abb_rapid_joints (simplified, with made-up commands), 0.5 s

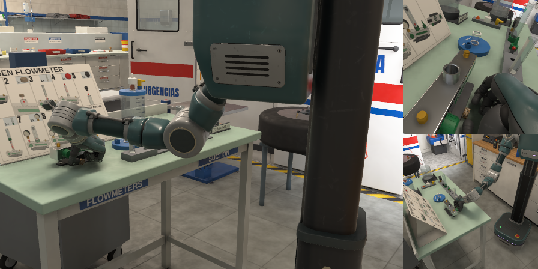R joints 30 7 -11 67 -35 -92 120, 623 -299 7, 39 -16 -90, -30 -95 4, 14, tips 17 26 106, 17 68 107, 7 43 74, -10 40 66, -22 39 59. Torso joints 767. Base. Camera -106 652 395, 34 -91 -25, -94 -35 2
MoveAbsJ [29.7,6.6,-11.1,67.1,-34.6,-91.6,120.3], v10, fine, tool0;
g_MoveTo 14.2;
Set_thumb [17.3,26.3,106.4];
Set_index [17.2,67.8,107.5];
Set_middle [6.5,43.2,74.5];
Set_ring [-9.5,40.1,66.1];
Set_little [-21.6,39.4,59.1];
Set_torso [766.6];
Set_base [0.0,0.0,0.0];

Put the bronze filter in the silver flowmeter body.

MoveAbsJ [30.9,6.4,-11.1,63.6,-34.7,-89.2,121.7], v30, fine, tool0;
g_MoveTo 12.7;
Set_thumb [17.3,28.8,106.3];
Set_index [17.2,65.3,107.4];
Set_middle [6.5,43.3,73.7];
Set_ring [-9.5,40.1,65.7];
Set_little [-21.4,39.4,59.2];
